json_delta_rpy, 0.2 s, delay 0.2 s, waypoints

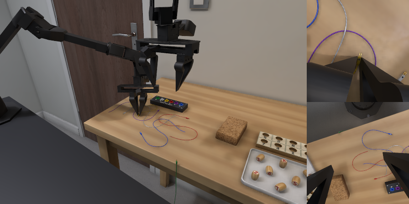R 339 -104 202, -2 -4 -100, -2 100 -4, 66. L 430 80 13, -19 -14 -97, -48 88 -4, 5. Camera -28 -357 383, 69 55 -46, 61 -79 -2

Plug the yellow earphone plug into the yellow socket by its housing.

{"right": {"position": {"x": 0.2, "y": 0.0, "z": -0.1}}, "left": {"position": {"x": 1.3, "y": -1.7, "z": 0.8}, "rotation": {"roll": 0.2, "pitch": 0.1, "yaw": 0.4}, "grip": 0.25}}
